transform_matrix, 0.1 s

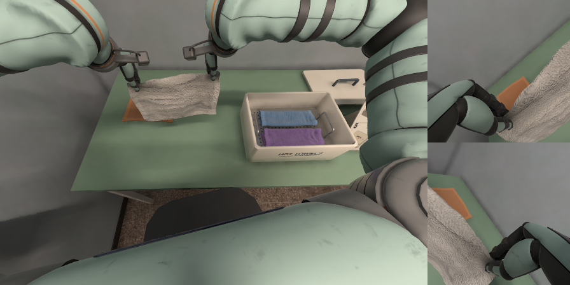R 456 -95 1119, 0 0 -100, 100 1 0, 1, tips 12 29 105, 18 42 105, 6 43 106. L 455 110 1120, 0 1 -100, -100 -1 0, 1, tips 13 -29 106, 18 -44 106, 7 -42 105. Base. Camera 98 -14 1403, 45 -12 -88, -22 -97 2
right matrix: -0.009 1.000 0.004 0.456 1.000 0.009 0.001 -0.095 0.001 0.004 -1.000 1.119; gripper: 0.001; thumb: 0.012 0.029 0.105; index: 0.018 0.042 0.105; middle: 0.006 0.043 0.106
left matrix: 0.009 -1.000 0.001 0.455 -1.000 -0.009 0.008 0.110 -0.008 -0.001 -1.000 1.120; gripper: 0.001; thumb: 0.013 -0.029 0.106; index: 0.018 -0.044 0.106; middle: 0.007 -0.042 0.105
base: 0.000 0.000 0.000

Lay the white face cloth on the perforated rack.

right matrix: -0.010 1.000 0.004 0.457 1.000 0.010 0.002 -0.094 0.002 0.004 -1.000 1.119; gripper: 0.000; thumb: 0.017 0.058 0.091; index: 0.015 0.023 0.096; middle: 0.004 0.034 0.101
left matrix: 0.009 -1.000 0.000 0.455 -1.000 -0.009 0.009 0.112 -0.009 -0.001 -1.000 1.119; gripper: 0.000; thumb: 0.016 -0.061 0.091; index: 0.016 -0.024 0.096; middle: 0.005 -0.032 0.100
base: -0.005 -0.055 -0.030
